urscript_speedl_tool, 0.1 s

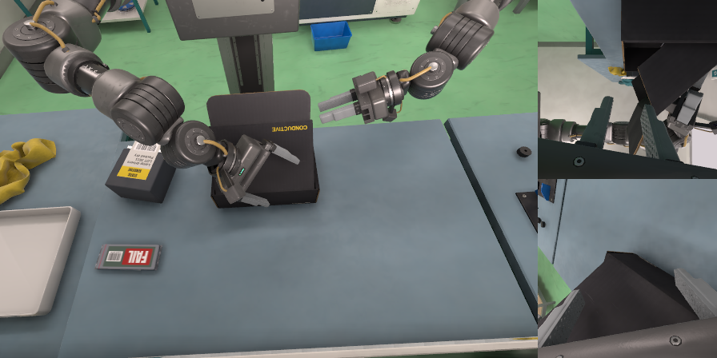R -7 500 267, 70 71 4, -57 59 -57, 106. L 103 452 415, -92 38 -4, -4 -21 -98, 34. Base. Camera 614, -5 88 48, 100 5 0

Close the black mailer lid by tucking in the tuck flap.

speedl(in_tool([-0.029, -0.012, 0.026, 0.00, 0.00, 0.00]), a=5) # right
rq_move(9) # right
speedl(in_tool([-0.144, 0.081, -0.049, -0.38, -0.99, 0.59]), a=5) # left
rq_move(176) # left
set_base([0.000, 0.000, 0.00])
